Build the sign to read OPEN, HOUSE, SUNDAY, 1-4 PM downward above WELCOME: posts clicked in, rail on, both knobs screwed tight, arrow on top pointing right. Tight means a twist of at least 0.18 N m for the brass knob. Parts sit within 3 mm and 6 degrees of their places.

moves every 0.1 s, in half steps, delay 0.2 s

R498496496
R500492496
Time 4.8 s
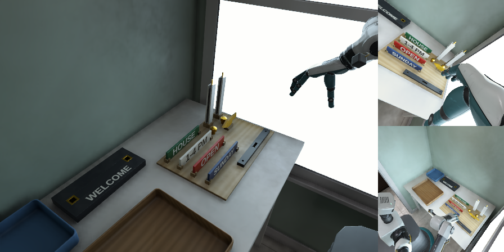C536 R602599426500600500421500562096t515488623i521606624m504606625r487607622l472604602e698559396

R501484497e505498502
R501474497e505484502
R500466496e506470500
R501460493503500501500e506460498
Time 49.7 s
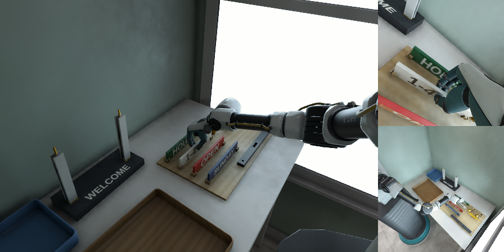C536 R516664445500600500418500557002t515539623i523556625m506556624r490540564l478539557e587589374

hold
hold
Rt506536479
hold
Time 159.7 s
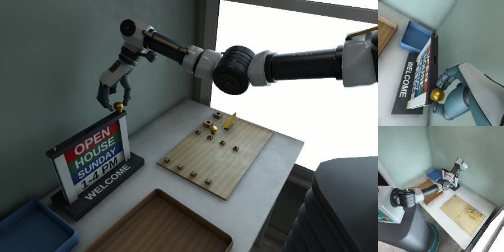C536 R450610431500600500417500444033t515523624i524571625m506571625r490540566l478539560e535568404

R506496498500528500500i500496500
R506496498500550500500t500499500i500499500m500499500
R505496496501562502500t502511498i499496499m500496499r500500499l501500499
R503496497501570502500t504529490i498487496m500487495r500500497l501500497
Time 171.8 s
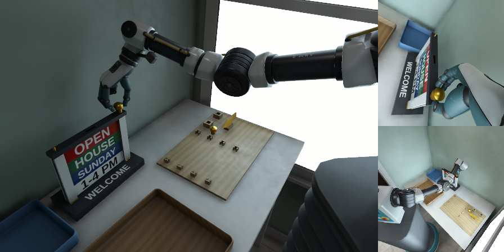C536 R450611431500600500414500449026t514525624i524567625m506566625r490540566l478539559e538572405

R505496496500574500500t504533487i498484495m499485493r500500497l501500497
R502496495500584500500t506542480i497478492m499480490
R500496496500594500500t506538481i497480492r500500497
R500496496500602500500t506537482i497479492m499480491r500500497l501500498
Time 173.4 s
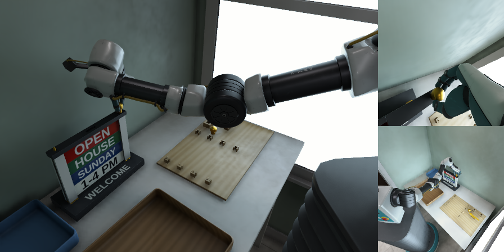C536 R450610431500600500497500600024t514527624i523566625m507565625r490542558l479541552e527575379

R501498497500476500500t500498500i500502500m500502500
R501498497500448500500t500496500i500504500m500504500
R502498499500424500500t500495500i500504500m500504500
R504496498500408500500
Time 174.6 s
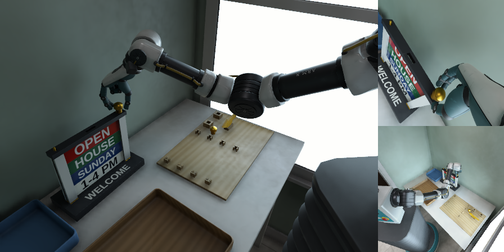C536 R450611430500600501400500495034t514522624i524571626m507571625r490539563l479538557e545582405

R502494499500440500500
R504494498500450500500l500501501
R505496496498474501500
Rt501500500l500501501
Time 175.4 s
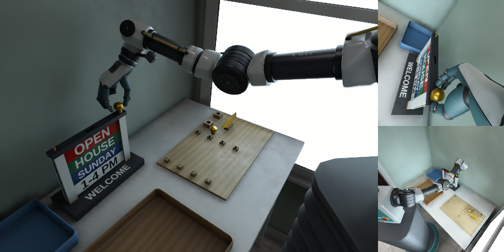C536 R450611431500600499417500444034t515522624i524571626m507571625r490540566l478539559e535567404

R503496497502516499500
R506496498500538500500t500505500m500495500
R506496498501558502500t500504499i500498499m500498499
R505496496501568502500t502519494i499491497m499492496r500500498l501500498
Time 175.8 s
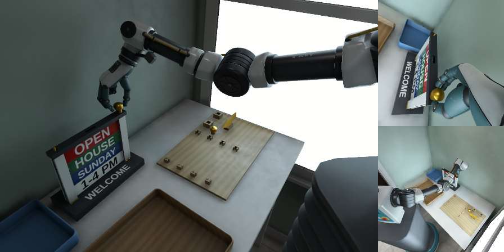C536 R450611431501600500412501452026t515525625i524566626m507567625r490540566l478539560e539573405

R503496497500576500500t504532487i497484494m499486493r500500497
R501496497500586500500t505532487i497483494m499485493l501500497
R501496497500596500500t504526491i497484495m500488496r500500497
R501496497500606500500t505528489i498483494m500487495r500500497l501500498
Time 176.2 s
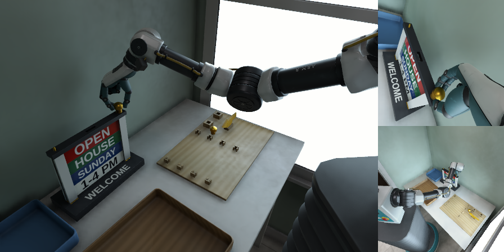C536 R450611431500600500400500502021t514529623i524565625m506565624r490540564l479539558e546585403

R501496497500612500500t505529489l501500498
R501496497502612499500t504526491i498486496m499489496r500500497l500500498
R501496497501608497500t504520494i498489497m499492497l500500498
R501496497501596497500t504515496i498492498m500494498r500501497l500500498
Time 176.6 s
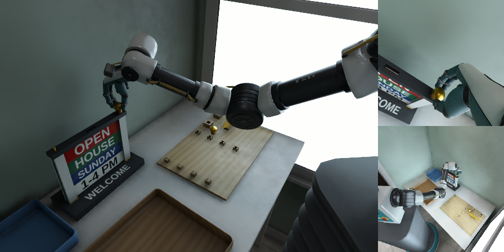C536 R450611431499600499431500572021t514529624i525564625m506564624r490540561l479539555e539588389

R502496499502584499500t504511497i498494498m500496499l500501498
R504496498502560499500t504509498i498495499m500498500r500501498
Rt504507499i499496499r500501498l500501499
R503496497499506498500t503509498i499495499m500497499l500501499
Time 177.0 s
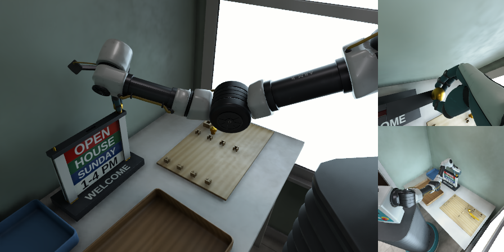C536 R450611431499600500491500600022t514528624i524565625m506565625r490541558l479540553e527576379

Rt503511497i499493498m500496498r499501499
Rt503509498i499494498m500497499r499502499l500501499
Rt503508498i499495498m500498499
Rt503511497i499494498m500497499
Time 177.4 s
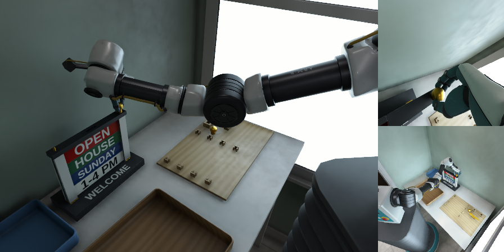C536 R450611431500600500497500600022t514527624i524565625m506565625r490543556l478542551e527575378

Rt503513497i499492498m500496499
R502496499t504515496i499491498m500494498
Rt504517495i498490497m500493497
Ri498489497
Rt504519495m500492498
Rt503516496i499490497m500494498
Rt503512497i499493498m500496499
R501496497500494500500t501504499i499498499m500499499
R501496497500482500500t500499500i500502500m500501500
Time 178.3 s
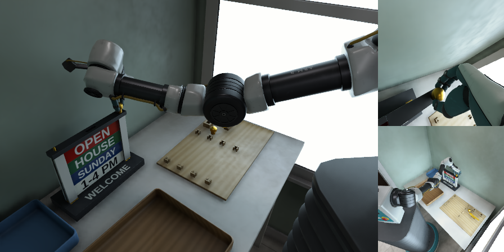C536 R450611431500600500497500600021t514528624i524564625m506564625r490543556l478542551e526575378

R501496497501454502500t500497500i500503500m500503500
R502496499499428503500t500496500i500504500m500504500
R504498498498410501500
R504496498500398500500
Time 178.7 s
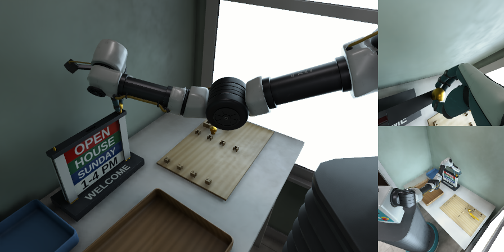C536 R450611430500600500473500596027t514525624i524567625m506567625r490543556l478542551e533583383

R504496498500390500500i500502500m500502500r500499502l500499501
R504494498498388501500r500498506l501498505
R503494497499390503500t501500500m501502500r500499504l500499504
R503494497499400503500r501497504l501498504
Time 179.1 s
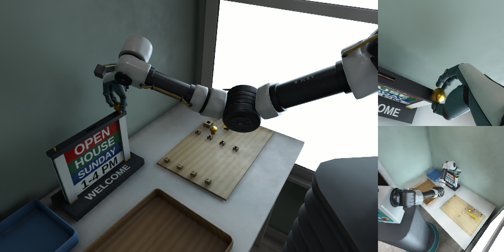C536 R450611431501600500420501560031t514523624i524570625m506569625r490543556l478542551e542588393

R501496497498412501500r500498504l501498503
R501494497498424501500l501499503
R503496497498434501500r500500502
R504496498498442501500r500500502l500500501
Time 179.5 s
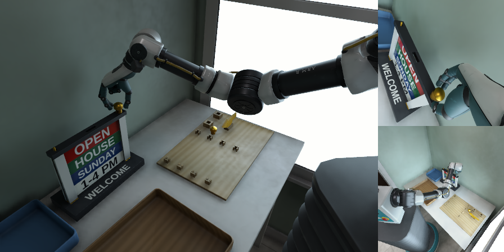C536 R450611431500600501401501483033t515523624i524571625m506571625r490539563l479538557e543579405

R504494498500448500500l500500501
R503494497500468500500r500501502l500500501
hold
hold
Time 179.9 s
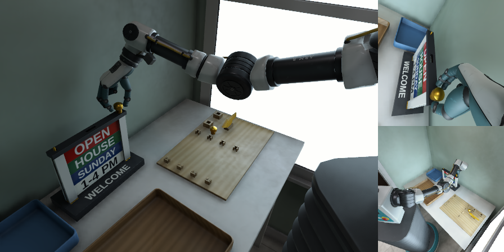C536 R450611431500600500414500448033t515523624i524571625m506571625r490539565l478538558e536570404

hold
hold
hold
R507494497
hold
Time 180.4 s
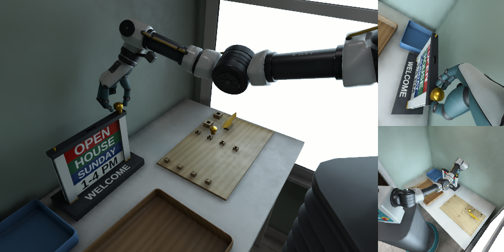C536 R450611431501600500417500444033t515523624i524571625m506571625r490540566l478539559e535567403

hold
Ri500499500
R504496498500506500500t500504500i500495500m500496500
R504496498500516500500
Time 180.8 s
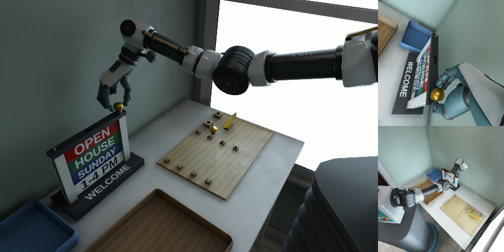C536 R450610431500600500417500444033t515523624i524571625m506571625r490540566l478539559e535568404

R506498498503536501500t500504500i500495500m500496500
R505496496501556502500t500501500i499500500m500499500
R505496496500566500500t502517496i499492498m499493498r500500498l501501499
R503496497500574500500t504534487i498483494m499485494r500500497l501501498
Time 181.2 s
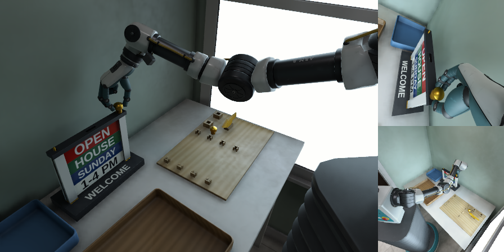C536 R450611431500600500406500467026t515526624i524566626m506567625r490540566l478539559e542577406

R500498496500586500500t506543478i497476491m499480490l501501497
R501498497500594500500t505538481i497478492m499482492r500500497
R501496497500604500500t505536484r500500497l500500498
R499498498500610500500t504530487i497482494m500486494r500500497l500500498
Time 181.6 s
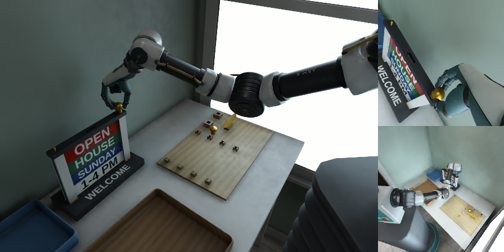C536 R450611431500600500404500527020t514530624i524565625m506565624r490540563l479540556e546587401

R499498498502614499500t504524491i497485495m501490496r500500497l500500498
R499498498501608497500t503517494i497490497m501495498r500500497l500501498
R499498498501596497500t503512497i497492498m501497500l500501498
R501498497502586499500t503509498i498494499m501499500r500501497l500501498
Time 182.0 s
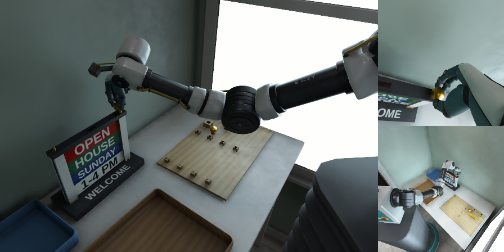C536 R450611431500600499453500589020t514529624i525565625m505563624r490540560l479540554e536586386

R503496497502562499500t503507499i498496499m501500500l500501498
R503496497501530497500t503506499i499497499m501501500
Rr499502500l501500500
Rt504509498i499495499m500498500
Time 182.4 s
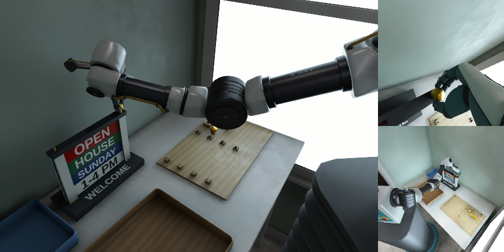C536 R450610431500600500496500600023t513527624i524565625m506565625r490541557l478541552e528577379

R504498498500500500500t504514496i499493498m500495498l500500501
Rt505520494i498490497m499492497
Rr500500499l500500499
R502496499500498500500t502509498i499495499m500497499l500500499
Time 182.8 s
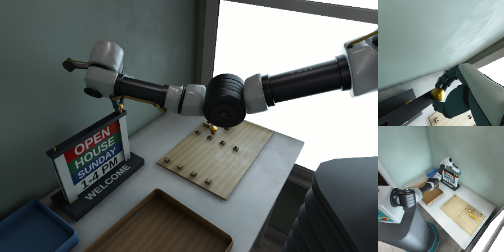C536 R450611431500600500497500600022t514528624i524565625m506565624r490543557l478541552e527575378

R502496499500492500500t500499500i501500500m501501500r500499500l501500500
R502498499500470500500t500497500i500502500m501503500r500500501
R502498499498442501500t500496500i500505500m500505500
R504496498498420501500t500497500
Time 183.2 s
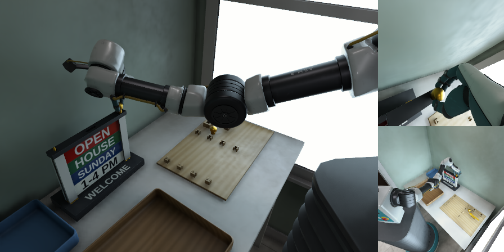C536 R450611431501600500487500599025t514526624i524566625m507566624r490542557l479541552e529578380

R504494498501404502500
R503494497501394502500i500502500l500500501
R503496497498388501500m500501501r500500503l500499502
R503494497498388501500r500500504l501497503
